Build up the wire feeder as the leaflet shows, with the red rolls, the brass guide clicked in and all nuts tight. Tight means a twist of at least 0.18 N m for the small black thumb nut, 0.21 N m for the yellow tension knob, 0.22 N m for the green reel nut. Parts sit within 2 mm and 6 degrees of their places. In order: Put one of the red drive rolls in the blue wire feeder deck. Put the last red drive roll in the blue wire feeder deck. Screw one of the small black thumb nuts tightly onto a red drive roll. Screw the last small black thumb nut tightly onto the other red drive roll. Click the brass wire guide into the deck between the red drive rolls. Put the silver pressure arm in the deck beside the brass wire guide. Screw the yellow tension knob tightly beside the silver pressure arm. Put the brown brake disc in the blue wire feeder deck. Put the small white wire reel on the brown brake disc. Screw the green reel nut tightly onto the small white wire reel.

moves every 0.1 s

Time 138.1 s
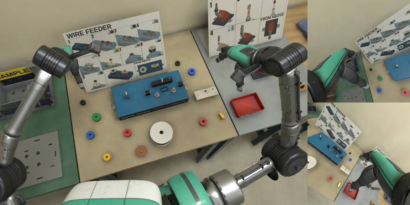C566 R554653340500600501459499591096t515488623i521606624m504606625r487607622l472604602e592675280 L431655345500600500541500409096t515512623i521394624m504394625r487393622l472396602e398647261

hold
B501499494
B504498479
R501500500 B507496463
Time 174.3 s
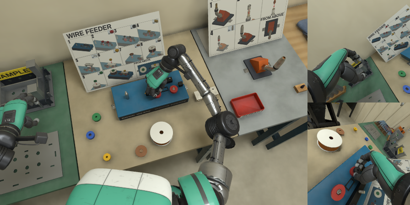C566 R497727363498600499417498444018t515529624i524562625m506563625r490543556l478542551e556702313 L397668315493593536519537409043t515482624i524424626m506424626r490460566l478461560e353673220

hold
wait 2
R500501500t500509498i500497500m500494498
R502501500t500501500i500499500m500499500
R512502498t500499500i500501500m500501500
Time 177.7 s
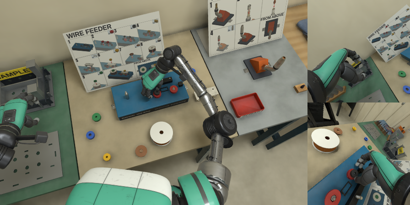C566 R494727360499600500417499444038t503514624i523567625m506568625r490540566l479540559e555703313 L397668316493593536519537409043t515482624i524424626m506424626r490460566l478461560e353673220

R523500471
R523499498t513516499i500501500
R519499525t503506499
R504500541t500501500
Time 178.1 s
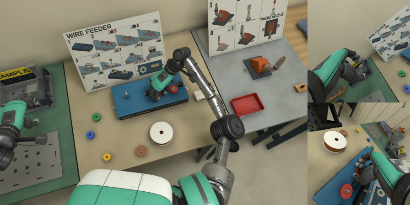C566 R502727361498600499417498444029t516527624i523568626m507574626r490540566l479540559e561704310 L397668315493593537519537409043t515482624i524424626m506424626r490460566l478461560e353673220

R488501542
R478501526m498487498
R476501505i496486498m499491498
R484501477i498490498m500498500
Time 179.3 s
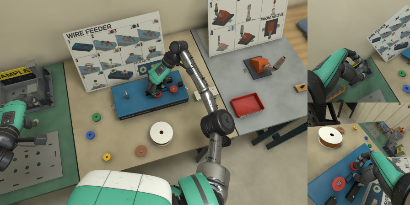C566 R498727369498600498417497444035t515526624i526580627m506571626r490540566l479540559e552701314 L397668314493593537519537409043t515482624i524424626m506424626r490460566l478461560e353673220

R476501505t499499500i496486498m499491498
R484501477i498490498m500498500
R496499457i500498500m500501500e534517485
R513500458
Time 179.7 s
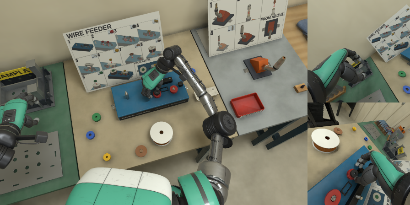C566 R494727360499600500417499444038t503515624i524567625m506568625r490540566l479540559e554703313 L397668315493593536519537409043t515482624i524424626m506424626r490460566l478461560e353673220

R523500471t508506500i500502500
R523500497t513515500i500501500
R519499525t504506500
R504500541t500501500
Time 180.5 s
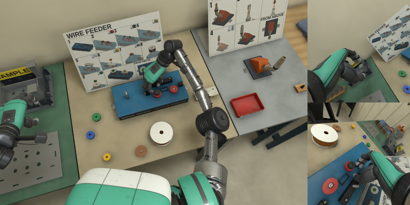C566 R493728369498600498417498444027t515526624i524568625m506567625r490540566l479540559e548700316 L397669316493593536519537409043t515482624i524424626m506424626r490460566l478461560e353673220

R496499457i500498500m500501500e534518485
R513500458i500502501e541514481
R523500471t508506500i500502500
R523499497t514515500
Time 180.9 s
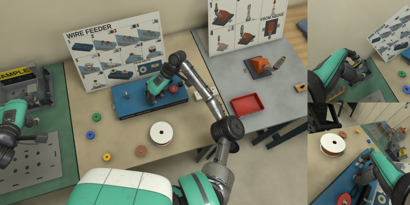C566 R499727355499600500417499444030t514523625i523568626m506568625r490540566l479540559e562705309 L397668315493593536519537409043t515482624i524424626m506424626r490460566l478461560e353673220

R519499525t504506499
R504500541t500501500
R488501542
R478501526m498487497
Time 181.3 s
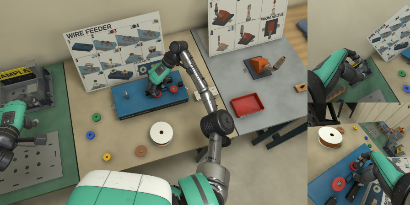C566 R499727367498600498417497444037t516526624i527581627m507575627r490540566l479540559e552701314 L397668314493593537519537409043t515482624i524424626m506424626r490460566l478461560e353673220

R476501505i497486499m499491498
R484501477i499490499m500498500
R496499457i500498500m500501501e534518485
R512500458i500502500
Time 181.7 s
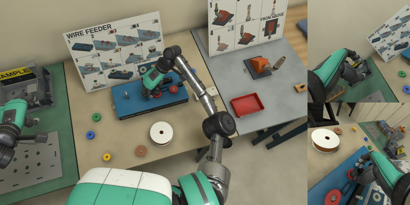C566 R494727360499600500417499444038t503514624i524566625m506567626r490540566l479540559e554704313 L397668316493593536519537409043t515482624i524424626m506424626r490460566l478461560e353673220

R523500471m500502500
R522499497t514516499
R516499523t504506499i500501500
R499500526t500501500
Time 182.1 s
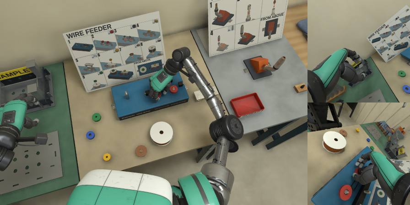C566 R501727359498600499417498444027t517527624i524568625m506569625r490540566l479540559e560704310 L397668314493593537519537409043t515482624i524424626m506424626r490460566l478461560e353673220

R486501515
R488501506m500495499
R496500499
Rm500499500
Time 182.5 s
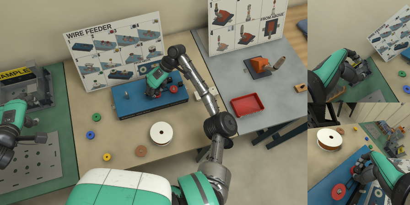C566 R497728363498600499417498444028t515526625i524568625m507568625r490540566l479540559e555703313 L397668315493593536519537409043t515482624i524424626m506424626r490460566l478461560e353673220

R500500498
hold
hold
R511499498
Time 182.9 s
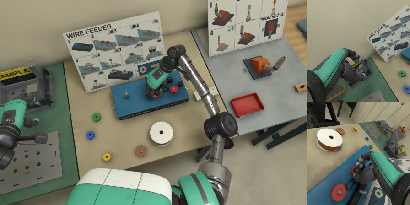C566 R497728363498600499417498444028t515526625i524568625m506568625r490540566l479540559e556704312 L397668315493593536519537409043t515482624i524424626m506424626r490460566l478461560e353673220

R519498500
R509498516
R493499531m500493498
R480500524m499487497
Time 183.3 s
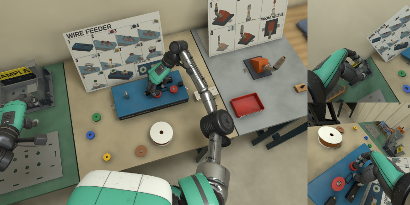C566 R498727369498600498417497444035t515526625i526580627m506570626r490540566l479540559e551701314 L397668314493593537519537409043t515482624i524424626m506424626r490460566l478461560e353673220

R476501505i497485499m500492498
R483502477i498489499m500499500e514511494
R496499457i500498500
R513499457m500502501
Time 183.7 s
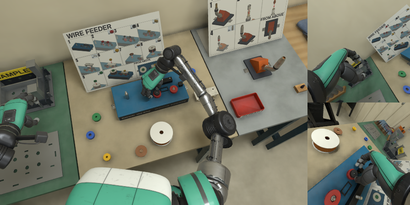C566 R494727360499600500417499444037t503515624i523566625m506567625r490540566l479540559e554704313 L397668316493593536519537409043t515482624i524424626m506424626r490460566l478461560e353673220

R523499471i500503500
R523499497t514516499m500501500
R519499525t504506499i500501500
R503500542t500501500
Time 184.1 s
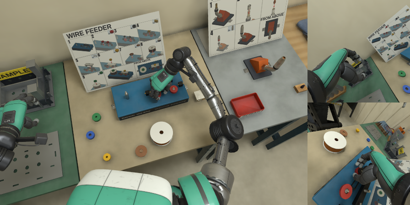C566 R502727361498600498417498444030t517527624i523568625m507574627r490540566l479540559e560704310 L397668314493593537519537409043t515482624i524424626m506424626r490460566l478461560e353673220

R488501542
R478501526m498488497
R475501506i496486498m499491498
R484501477i498489498m500498500
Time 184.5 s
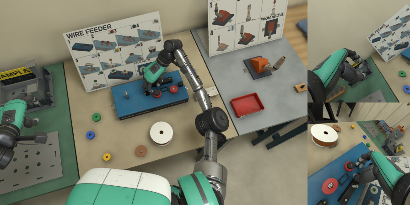C566 R493727369498600498417498444027t515526625i524568625m506567625r490540566l479540559e547700316 L397669316493593536519537409043t515482624i524424626m506424626r490460566l478461560e353673220

R496499457i499498500e534518484
R513499458
R523499471t509505500i500502501m500501500
R523499496t517515500
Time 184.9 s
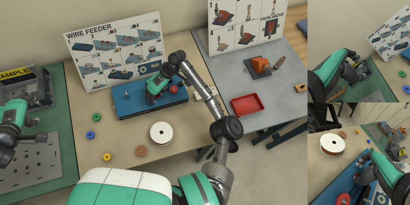C566 R499727355499600500417499444031t513522625i523568626m506568625r490540566l479540559e561706310 L397668315493593536519537409043t515482624i524424626m506424626r490460566l478461560e353673220

R516499522t508509499
R499500526t502502500
R486501516t500499500
R488500506t498498500
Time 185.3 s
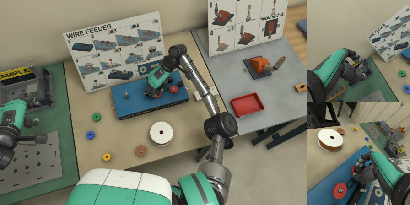C566 R498727364498600498417498444027t516526624i523568626m506569625r490540566l479540559e555703312 L397668315493593536519537409043t515482624i524424626m506424626r490460566l478461560e353673220

R496500499m500497499
Rm500499500
R500500498
hold
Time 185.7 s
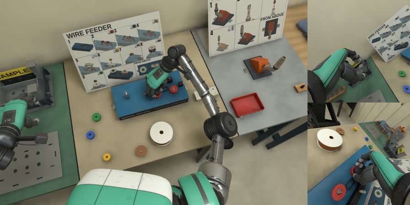C566 R497727363498600499417498444028t515525624i523568626m506568625r490540566l479540559e555704313 L397668315493593536519537409043t515482624i524424626m506424626r490460566l478461560e353673220

hold
Rt500502500i500496499m500497500
Rt500504500i500493499m500495500
R501500500i500494500m500495500
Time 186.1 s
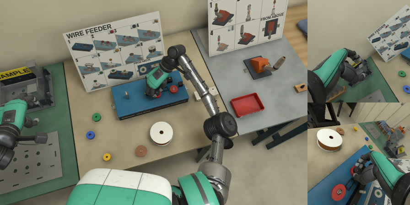C566 R497727363498600499417498444022t515527624i524564625m506565625r490540566l479540559e555704313 L397668315493593536519537409043t515482624i524424626m506424626r490460566l478461560e353673220

Rt500504500i500496500m500495500
Rt500505499i500498499m500497499
R500501500500501500500t502518495i499492497m500491496r500500498l500500499
R500501500500507500500t503530488i498486494m499486493r500500497l500500497
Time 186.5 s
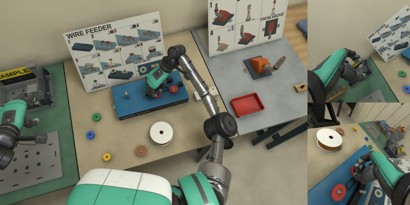C566 R497728363498600499416498446018t515529624i524562625m507563625r490540565l479540559e555704312 L397668315493593536519537409043t515482624i524424626m506424626r490460566l478461560e353673220

R500500500500513500500t503525491i498488496m499488495
R500500499500516500500r500500497
R500500500500517500500t505527490i497488496m499486494r500500497l501501498
R500500500500517501500t507530487i497486495m499484492l501501498
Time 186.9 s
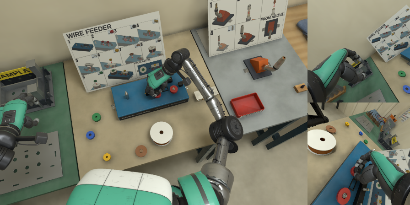C566 R497728363499600499407498463017t512530624i524561625m506564625r490540562l479540556e561706310 L397668315493593536519537409043t515482624i524424626m506424626r490460566l478461560e353673220

R499500501501517501500t508532486m500483492r500500497l501501498
R499500501501517500500l500500498
R500500502500517500500m500483492r500501497l500500498
R500500502500517500500e515499492
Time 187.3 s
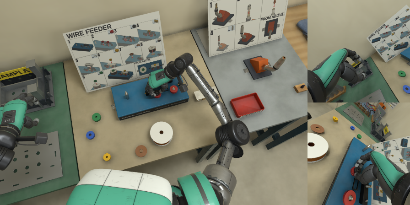C566 R497728362498600500401498486017t512530624i524560625m508564625r490541559l479541553e566707306 L397668315493593536519537409043t515482624i524424626m506424626r490460566l478461560e353673220

R500500502500517500500t509531486r500501498l500501498
R500500501500513500500
R500500501500509500500t511531486m498482491r500501498
R500500502501507500500
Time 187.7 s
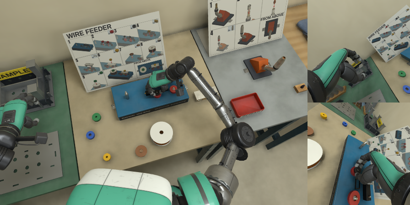C566 R497728362498600500400498506016t510531623i524560625m506564625r490542556l478542551e571707304 L397668315493593536519537409043t515482624i524424626m506424626r490460566l478461560e353673220

R500500502501506500500t513531486r500501499
R500500502500506500500
R500500502500506500500
R500500502500506500500
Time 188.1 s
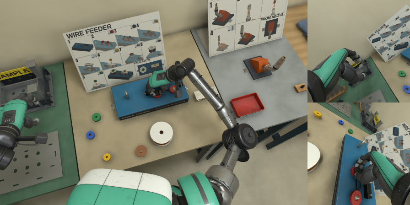C566 R497728363498600500401498513016t511531623i524560625m505563625r490542556l478542551e572707303 L397668315493593536519537409043t515482624i524424626m506424626r490460566l478461560e353673220

R500500502500506500500t513531486i497486494m500483492r499501500
R500500501501506500500
R500500501501507500500
R500500501500507500500
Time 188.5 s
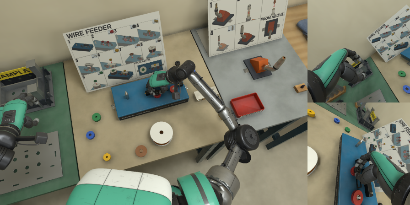C566 R497728363498600501402498522016t511531623i524560624m506563625r489543556l478542551e574707301 L397668315493593536519537409043t515482624i524424626m506424626r490460566l478461560e353673220

R500500501500506500500t515531486i497485494
R500500502500506500500
R500500501500507500500
R500500501500507500500
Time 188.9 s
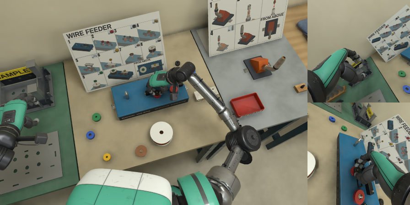C566 R497728363498600500404498528016t513531623i524560624m507563625r489543556l478542551e575707301 L397668315493593536519537409043t515482624i524424626m506424626r490460566l478461560e353673220

R500500501500506500500
R500500501500506500500
R500500501500507500500
R500500501500507500500t515532485
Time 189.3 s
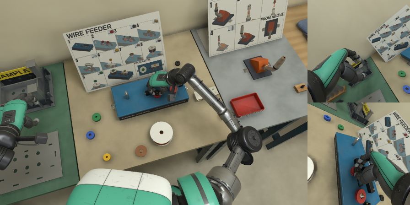C566 R497728363497600500407497537016t513531623i524560624m507564625r489543556l478542551e576707300 L397668315493593536519537409043t515482624i524424626m506424626r490460566l478461560e353673220

R501500501500507499500
R501500501500507499500
R500500500500498500500
hold
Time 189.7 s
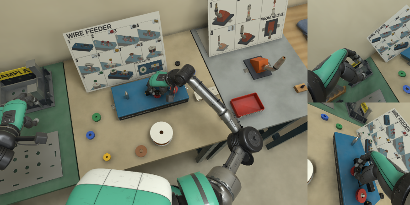C566 R497728363498600501407498538016t514531623i524560624m507563625r489543556l478542551e577707299 L397668315493593536519537409043t515482624i524424626m506424626r490460566l478461560e353673220

hold
hold
hold
R500500500500508500500
R500500501500515500500
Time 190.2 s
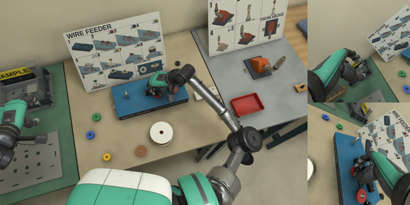C566 R497728363498600500409498541016t514531623i524560624m507564625r489543556l478542551e577707299 L397668315493593536519537409043t515482624i524424626m506424626r490460566l478461560e353673220

R500500501501518500500
R502500503501518500500t501523490m499481491
R505499501500518500500t491510496i498488496m499485494
R506499500500518499500t491511496m499486494
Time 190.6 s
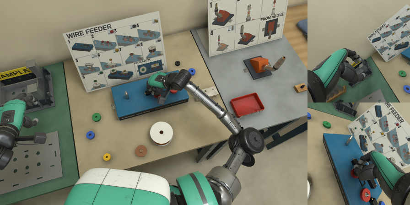C566 R495728363497600501421497562000t528551616i522555623m507559624r489543556l478542551e578707298 L396669315493593536519537409043t515482624i524424626m506424626r490460566l478461560e353673220

R506499500500518499500t492512495i498488496m498485494
R507500501500518499500t493513494i498486495m499483493
R507500501500518499500t493514493i498485494m499481491
R507500501500517499500
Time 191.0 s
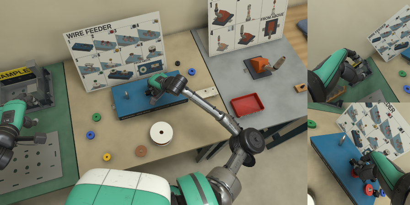C566 R495727363498600502439497579000t527551618i523556625m510561626r489543556l478542551e578707298 L396668315493593536519537409043t515482624i524424626m506424626r490460566l478461560e353673220

R507501500500511499500t493515492i497483493m495480490
R507501500m494480491
hold
R508501500500501499500t494515492m497479490
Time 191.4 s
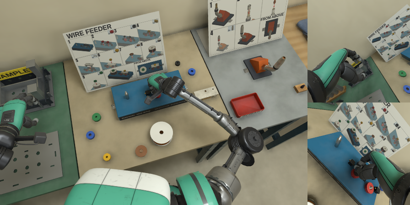C566 R495727363498600502446497584000t525551618i521554624m508559626r489543556l478542551e578707298 L396669315493593536519537409043t515482624i524424626m506424626r490460566l478461560e353673220

Rt497514492m497481490
Rt495504498i501492496m496487493r500499502l500499501
Rt491484504i502507500m496500497r501496504l500499503
R508500499t489470506i503517501m497512499r501498508l501497506
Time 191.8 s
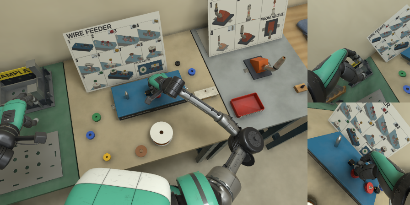C566 R495727363498600502446497584000t526551618i522556625m509560626r490542557l478541552e578707298 L396669315493593536519537409043t515482624i524424626m506424626r490460566l478461560e353673220

R507500498500498499500t488466507i501516501m499514500r500499507l501498507
R507502499500488499500t486462507i501512501m499514501
R506505501499476499500t485469502m499506500r500500502
R501502501499470500500t495493500m500501500r500500501
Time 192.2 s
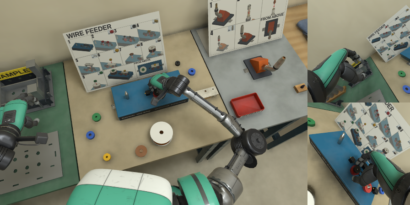C566 R498727362498600502437497578041t515517625i524573626m506574626r490540565l479539559e579706297 L397668315493593536519537409043t515482624i524424626m506424626r490460566l478461560e353673220

R499499500500469500500t501505500m500498500r500500501
R499499499500469500500t503510500
R500499500500469500500
R500499500500469500500
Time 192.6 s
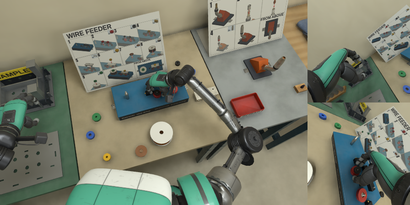C566 R497728363498600501407498537039t514519624i524573626m506573625r490540566l479539559e576707300 L397668315493593536519537409043t515482624i524424626m506424626r490460566l478461560e353673220

R500499500500469500500
R500499500500469500500
R500499500500469500500
R500499500500469500500
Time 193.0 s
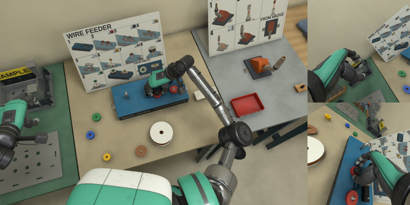C566 R497727363498600500400498498038t515520624i524573626m506573625r490540566l479539559e568707305 L397668315493593536519537409043t515482624i524424626m506424626r490460566l478461560e353673220

R500499500500469500500
R500499500500469500500
R500500500500471500500
R500499500500482499500
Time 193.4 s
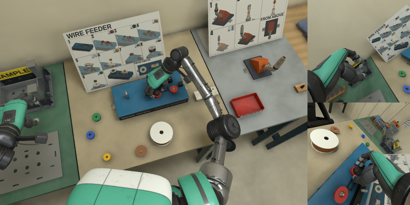C566 R497727363497600499413497450038t515520624i524573626m506573625r490540566l479539559e557705312 L397668315493593536519537409043t515482624i524424626m506424626r490460566l478461560e353673220

R500499500500493499500
hold
R500500499
Rt500501500i500496500m500497500
